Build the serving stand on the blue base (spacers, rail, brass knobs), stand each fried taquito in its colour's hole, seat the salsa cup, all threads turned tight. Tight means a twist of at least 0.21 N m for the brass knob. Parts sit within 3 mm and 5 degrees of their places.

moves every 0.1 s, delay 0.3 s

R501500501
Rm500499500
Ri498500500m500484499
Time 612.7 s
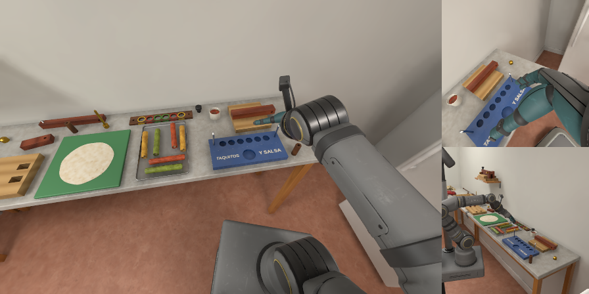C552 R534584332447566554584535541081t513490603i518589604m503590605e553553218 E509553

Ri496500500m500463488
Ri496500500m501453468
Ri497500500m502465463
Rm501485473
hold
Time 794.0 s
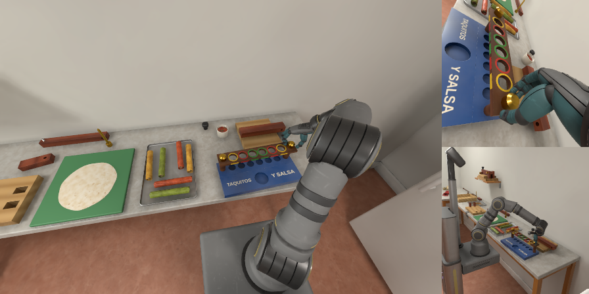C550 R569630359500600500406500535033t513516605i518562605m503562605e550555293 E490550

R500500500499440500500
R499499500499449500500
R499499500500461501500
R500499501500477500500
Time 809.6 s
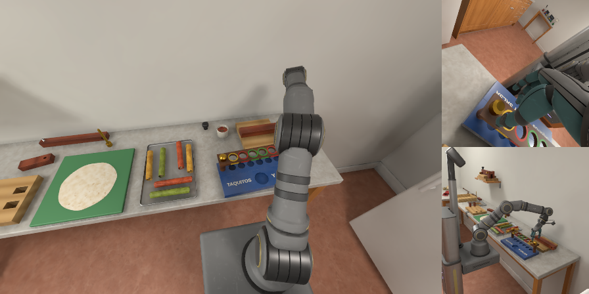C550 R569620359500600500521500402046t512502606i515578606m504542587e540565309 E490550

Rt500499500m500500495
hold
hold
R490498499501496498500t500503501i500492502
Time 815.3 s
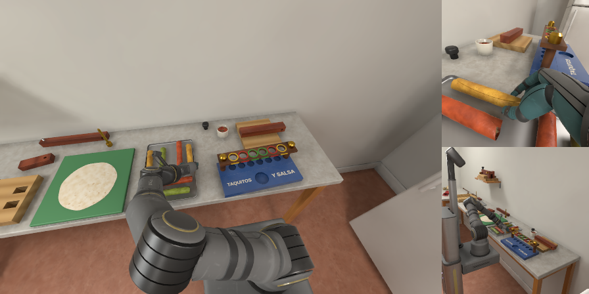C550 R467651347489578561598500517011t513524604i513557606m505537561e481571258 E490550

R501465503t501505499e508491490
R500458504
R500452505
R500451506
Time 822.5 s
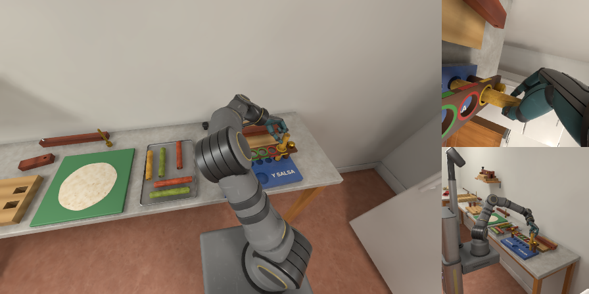C550 R559621358552562442576497564011t512523605i513556606m505537556e501564295 E490550

Rt501504499i501497499
Rt500501500i500499500
Rt500499500i500501500
Rt500498500i500501500
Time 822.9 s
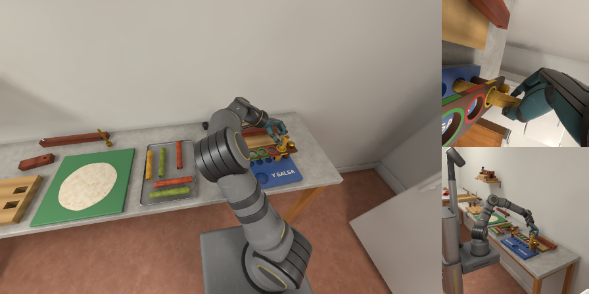C550 R559624358552562442576497564011t512523605i512556606m505537556e501565295 E490550

Rt501498500i500502500
Rt501497500i500502500
Rt501496500i500504500m500500501
Rm500499503
Rm500500504
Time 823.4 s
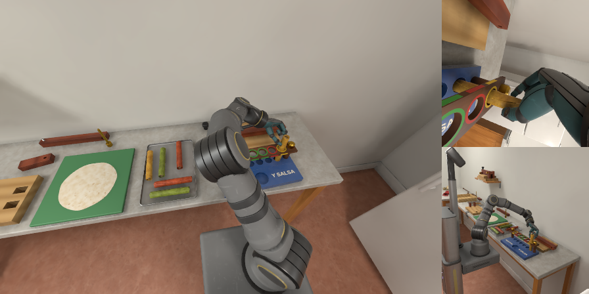C550 R559624358552563442576497564014t512521605i513558606m505537556e501565295 E490550

Rm500500504
Rm500500503
Rm500500502
hold
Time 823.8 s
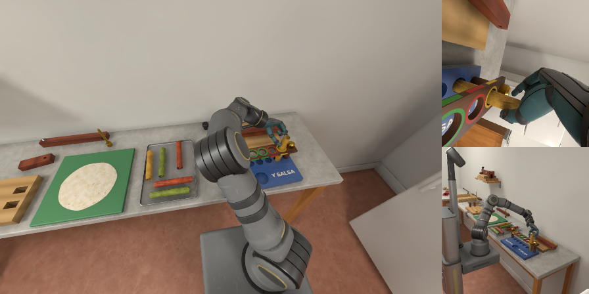C550 R559624358552563442576497564019t513518605i513561606m505536559e501565295 E490550

hold
hold
R502500500
R502500499
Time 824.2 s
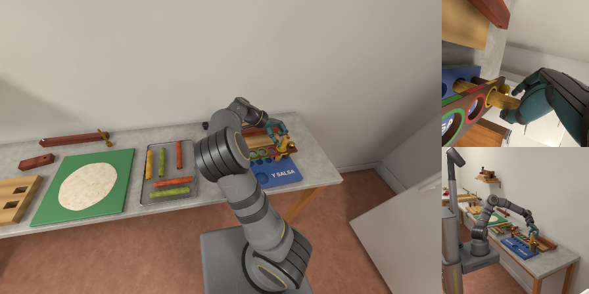C550 R559624358552563442576497564019t513518605i513562606m505536562e501565295 E490550

R503500498
hold
R502500499
hold
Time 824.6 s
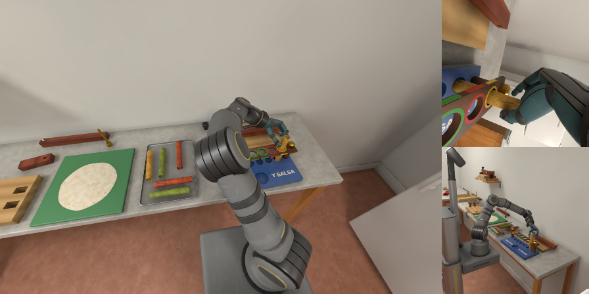C550 R559624358552563442576497564019t513518605i513562606m505536562e501565295 E490550

Rt500505500i500494500
hold
Rt500505500i500493500
Rt500505500i500493500
Rt500501499i500497499
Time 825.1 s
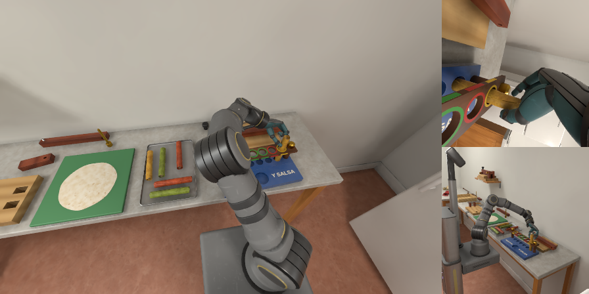C550 R559624357552563442576497564018t513518605i513561606m505536562e501564295 E490550

Rt500505499i501494498m500500499
Rm500500497
R501498501t501507499
Rm500500497
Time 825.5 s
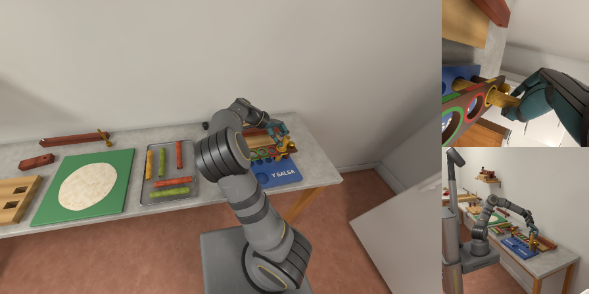C550 R559624357552563442576497564012t513522605i512555606m505536562e501564295 E490550

R500497501
hold
R499499501
R500501501t500505499i501494499m500500498
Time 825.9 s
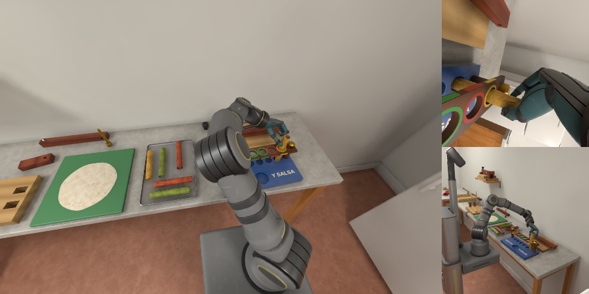C550 R560623357552563442576497564011t513522605i513554605m505537559e501564295 E490550

R500502501
R501502501
R501502501
hold
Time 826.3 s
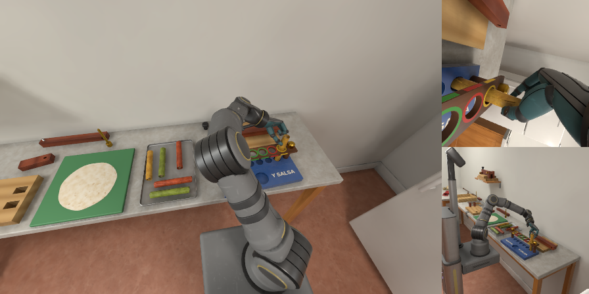C550 R559623358552563442576497564011t513523605i513555605m506537557e501564295 E490550

hold
Rt500503499i500497499
Rt501500500i500499500
Rt500499500i500501500
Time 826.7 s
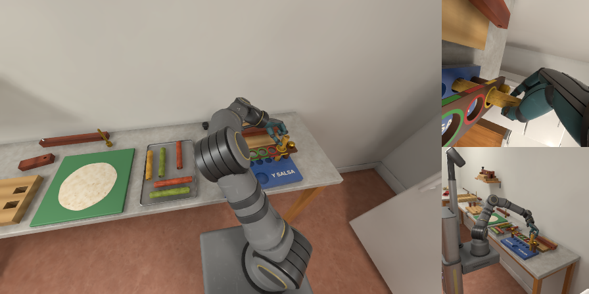C550 R559624358552562442576497564011t513522605i513554606m506537556e501565295 E490550

Rt500498500i500502500
Rt500498500i500502500
Rt500497500i500503500
Rt500496500i500505500m500500502
Rt500498500m500500504
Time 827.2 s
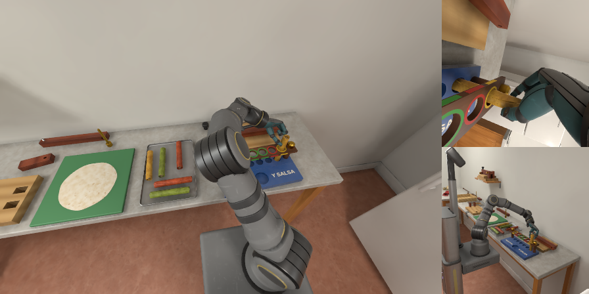C550 R559624358552563442576497564013t513521605i513556606m506537556e501565295 E490550

Rm500500505
hold
Rm500500502
hold
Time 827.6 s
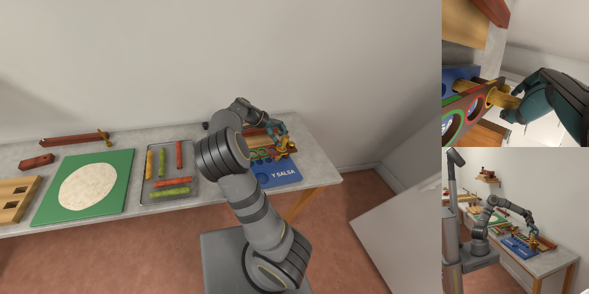C550 R559624358552563442576497564019t512517605i513561606m506536558e501565295 E490550

Rm500500501
hold
hold
R500495500
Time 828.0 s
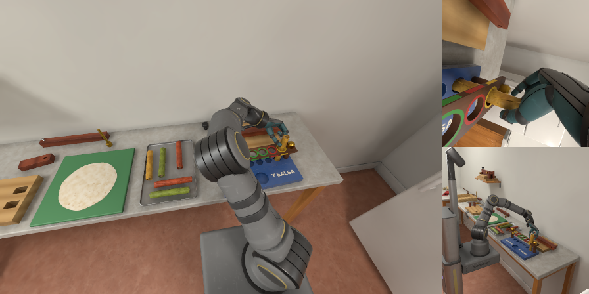C550 R559624358552563442576497564019t512517605i513562606m506536561e501565295 E490550

R500489500
R501479500
R501471501501500501500t500501500i500498500
R503467505503498502500
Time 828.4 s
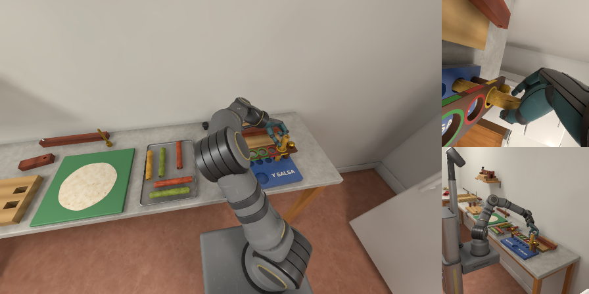C550 R559624358552562442576497564019t512517605i513562606m506536562e501565295 E490550

R504469510505495505500
R507475516508492508500
R509480521511489511500
R510484524512488513500
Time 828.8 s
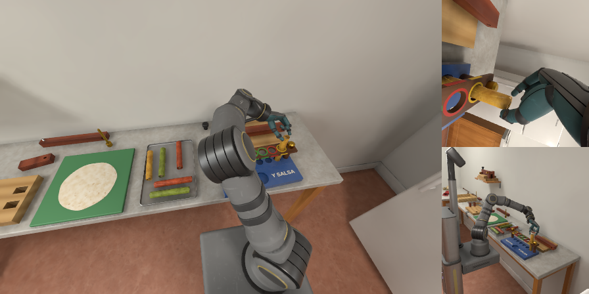C550 R559615358551564443576497565018t512518605i513560606m506536562e503561293 E490550

R510485524512487513500
R509485523511488513500
R509486521509489512500
R506491514506493508500
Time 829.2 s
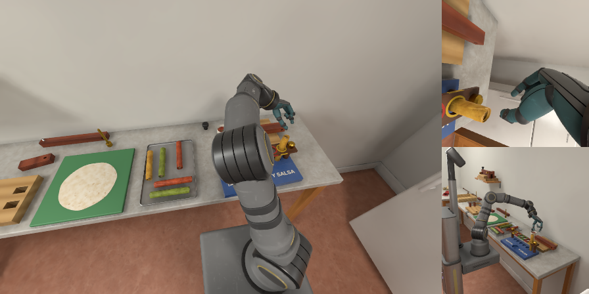C550 R562607365549576457568497573017t513518605i513560606m506536562e510556289 E490550

hold
R501499502
hold
hold
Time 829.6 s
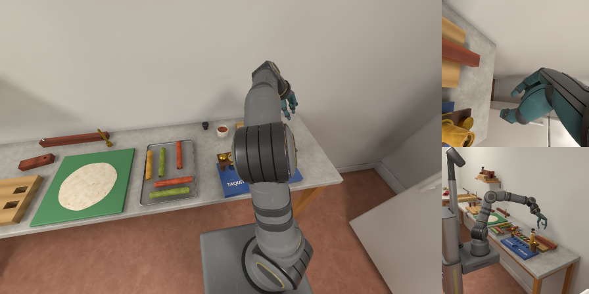C550 R564603373541587472558498581017t513518605i513560606m506536562e517552287 E490550

hold
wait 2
B499506500
B496517500
B493530500
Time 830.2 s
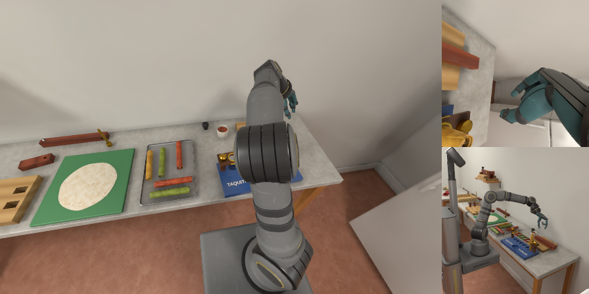C550 R564602374541587473558498582017t513518605i513560606m506536562e517552287 E490550

B491541500
B489550500
B488557500
B486563500
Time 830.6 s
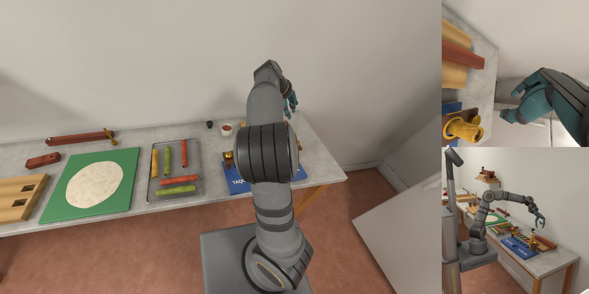C550 R564603374541587473558498582017t513518605i513560606m506536562e519552288 E490550

B486566500
B485566500
B486564500
B487560499
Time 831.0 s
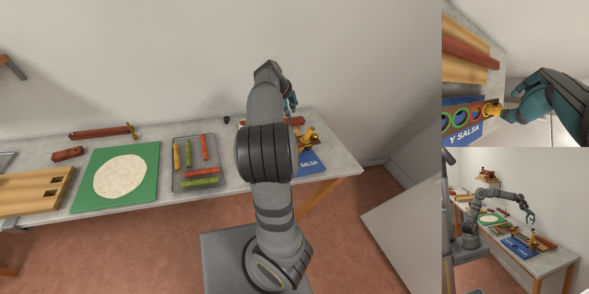C550 R564603374541587473558498582017t513518605i513560606m506536562e520552288 E490550

B489553499
B490543500
B493533500
B495521500
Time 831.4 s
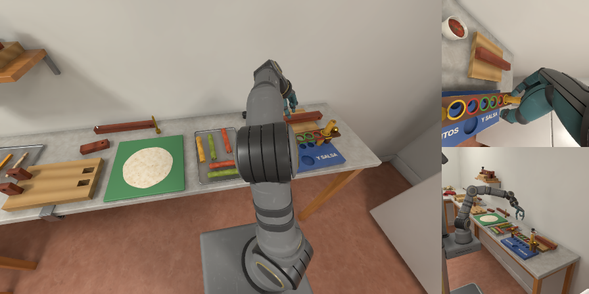C550 R565602374541587474558497582017t513518605i513560606m506536562e520552288 E490550

B498509500
hold
hold
hold
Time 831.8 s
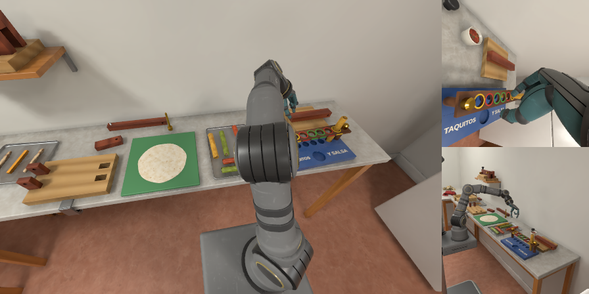C550 R565602374541587474558497582017t513518605i513560606m506536562e519552287 E490550

hold
hold
hold
R498505501502497503500
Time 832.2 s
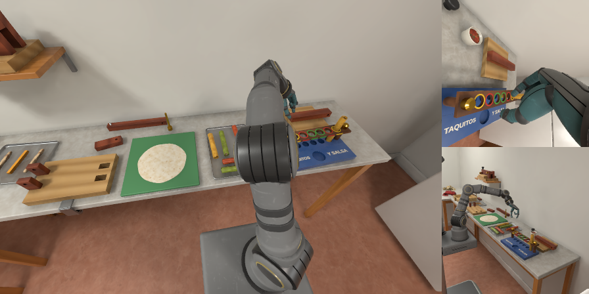C550 R564602374541587473558498582017t513518605i513560606m506536562e517552287 E490550

R496511502504494507500
R494517503507491512500
R493520503508489514500
R490522502508487516500
R489522501508487516500
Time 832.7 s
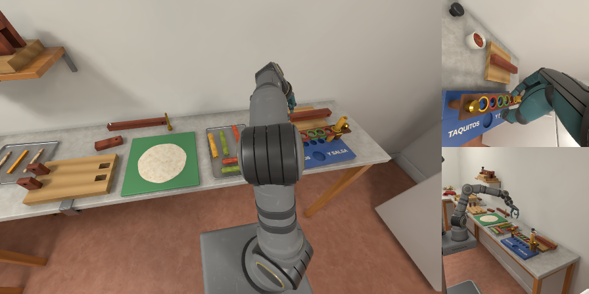C550 R563605374538590478554498584017t513518605i513560606m506536562e518551286 E490550

R488521499507487517500
R487520498507487517500
R486519497506487518500
R485519496505487518500
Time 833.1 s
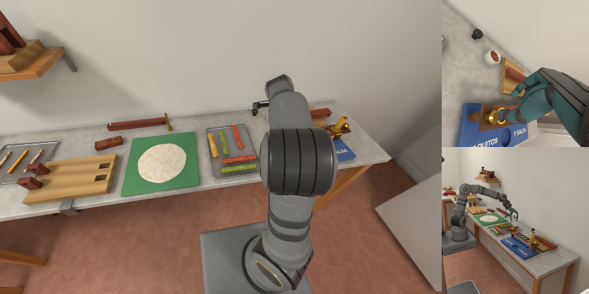C550 R559613375522597492541498591017t513518605i513560606m506536562e525548280 E490550

R485518494504487518500
R485517493504487518500
R485516491503487518500
R484515490503487518500
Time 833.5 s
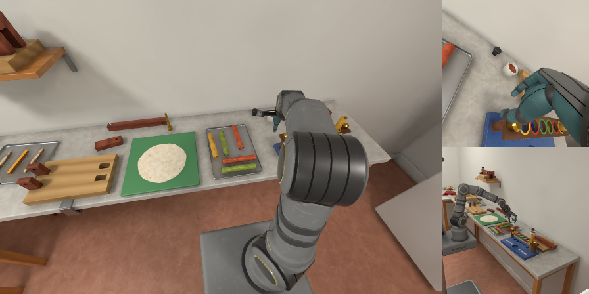C550 R553620374501600500526499597017t513518605i513560606m506536562e531547277 E490550

R484515489502487519500
R483514489502487519500
R484513487501487519500
R484513486500487518500
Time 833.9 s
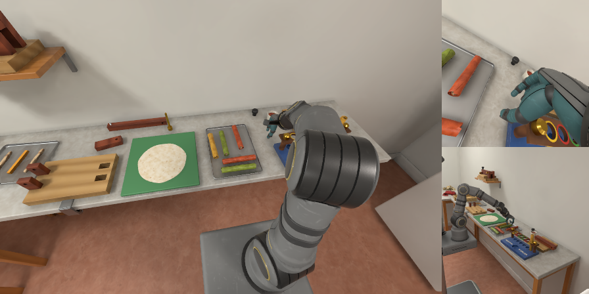C550 R547626371479598502510500599017t513518605i513560606m506536562e534547277 E490550

R485517484499487518500
R485521484498488518500
R488524485498490515500
R491522489499492511500
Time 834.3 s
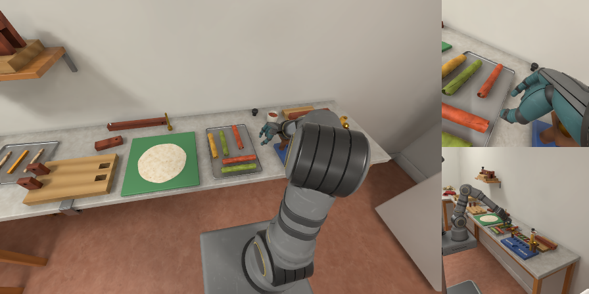C550 R540631366457590498494500600017t513518605i513560606m506536562e535548281 E490550

R495515493499495506500
hold
hold
hold
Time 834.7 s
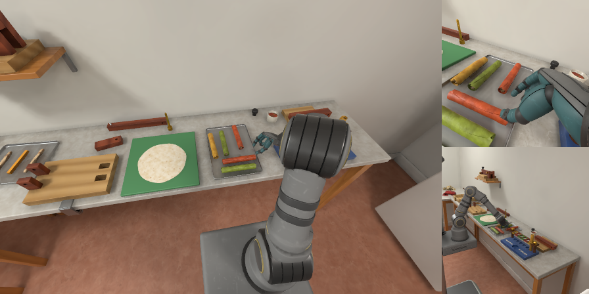C550 R536639360443582490482500598017t513518605i513560606m506536562e536551290 E490550

R501500501
hold
R499503501
R497507500
R494514500
R492520499
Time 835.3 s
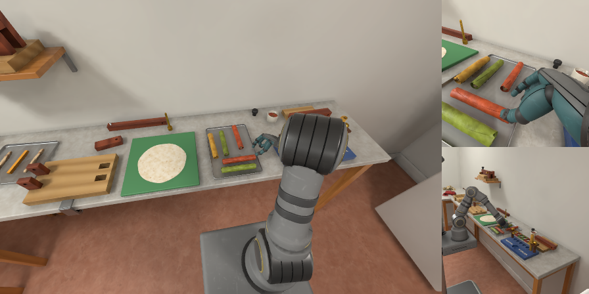C550 R536640360442581489481500598017t513518605i513560606m506536562e536552292 E490550

R490523499
R491523499500501500500
R492519499
R495513499
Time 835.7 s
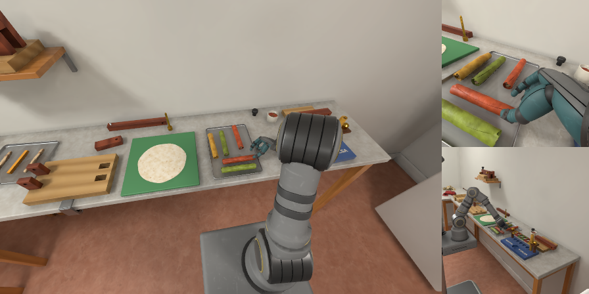C550 R533645360442581489481500598017t513518605i513560606m506536562e536553294 E490550

R497507500
hold
hold
hold
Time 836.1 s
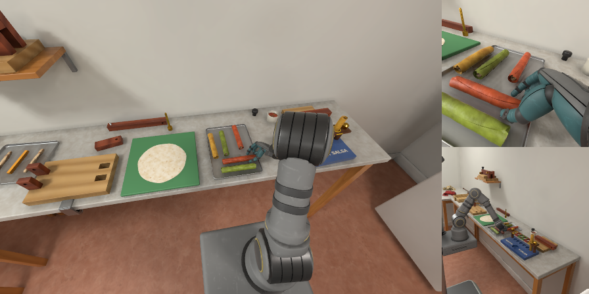C550 R531652359442581489482500598017t513518605i513560606m506536562e535556298 E490550

Rt500506500i500493500
hold
Rt500506500i500493500
Rt500502499i500497499
Rt501506498i501493498m500500499
Rt500506498m500500498
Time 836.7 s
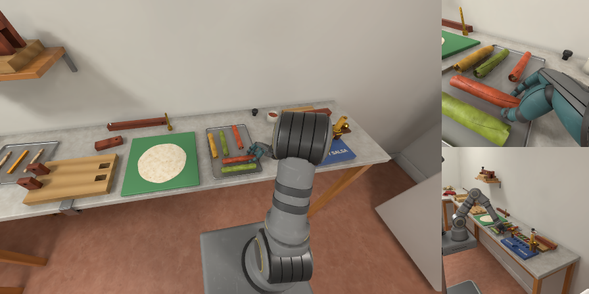C550 R530652359442581489482500598012t513521605i513555606m506536562e535556298 E490550

R500498500m500500497
R500495500t500505499
R500488500m500500498
R500480500m500500498
R499470500
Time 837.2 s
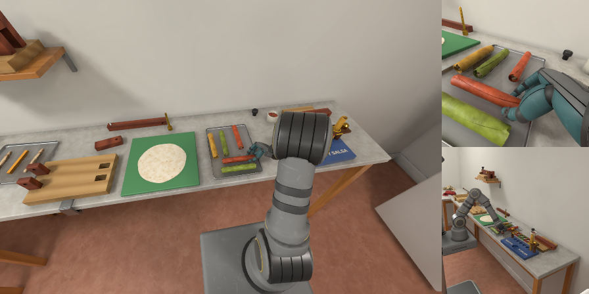C550 R530652359442581489482500598011t513522604i513554606m506536560e535556298 E490550

R497461500
R496455499
R495450499
R495452499
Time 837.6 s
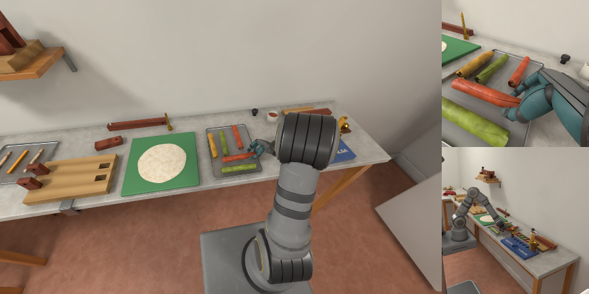C550 R530646359442581489482500598011t512522604i513554606m506537557e535553293 E490550

R496456500t501506499
R497466500
R498476500
R499486500m500500499
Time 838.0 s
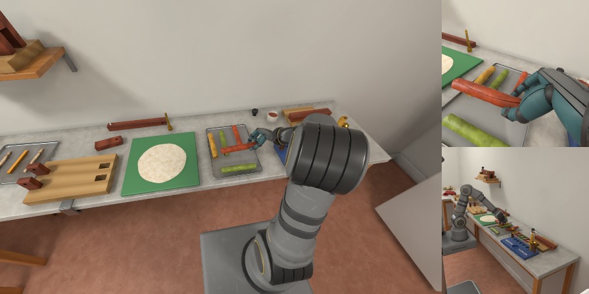C550 R528629359442581490482500598011t512521604i513554606m506537557e535548280 E490550

hold
hold
hold
R500500501
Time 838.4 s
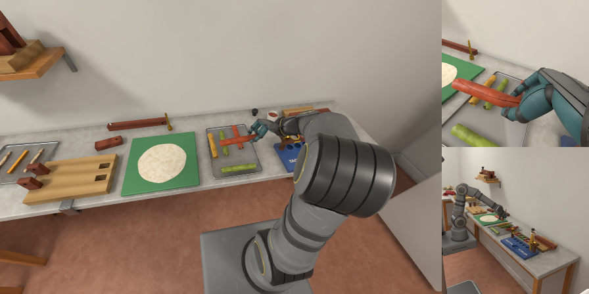C550 R528619359442581489482500598011t513522604i513554606m506537557e536546274 E490550

hold
hold
R499499501
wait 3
R508496502501502496500
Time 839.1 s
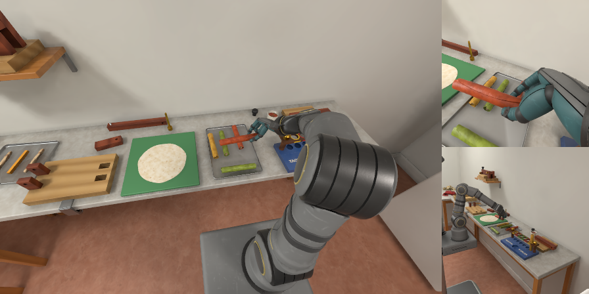C550 R527618359442581489482500598011t513522604i513554606m506537556e536546274 E490550

R517492504501504492500
R527486507502506486500
R533483509502508482500
R536481510501509479500
R538480510501510479500
